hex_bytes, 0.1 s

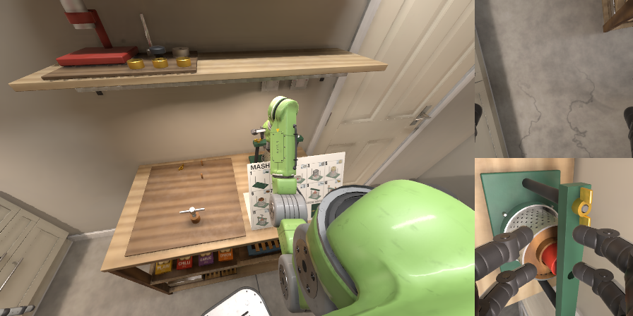R 142 461 590, -1 87 50, -19 -49 85, 32, tips 19 -24 147, 18 24 147, -18 25 147, -18 -24 147. L -658 602 7, -18 96 21, 98 19 -3, 126, tips 18 74 147, 18 -74 147, -18 -74 147, -18 74 147. Base. Head -28 44. Camera 1558, 0 70 72, 100 0 0

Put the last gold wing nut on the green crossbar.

7F47FF805800800800BE98008008008008008008008008008008008008058097F8800800800000800800800800800800800800800800800800807816811800800
